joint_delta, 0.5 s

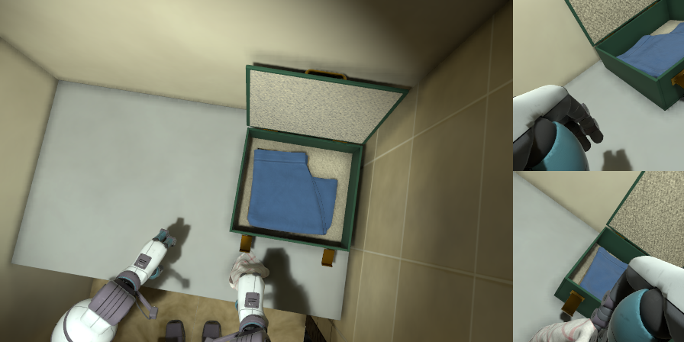R joints 5 35 7 140 30 -105 29, 438 -331 270, -10 2 -99, 99 -14 -10, 0, tips 21 48 155, 30 65 156, 5 61 155. L joints 25 12 -39 119 10 -90 26, 533 -69 176, -2 -5 -100, -94 35 0, 61, tips 22 -17 153, 30 -99 154, 6 -98 155. Torso joints 569. Base. Camera 612 -359 1330, 15 0 -99, -2 -100 0

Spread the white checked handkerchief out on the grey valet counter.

R510496483502490493508501t505537483i499476489m501488493 L499507507503508502496500t499500500m500500500 B500500500
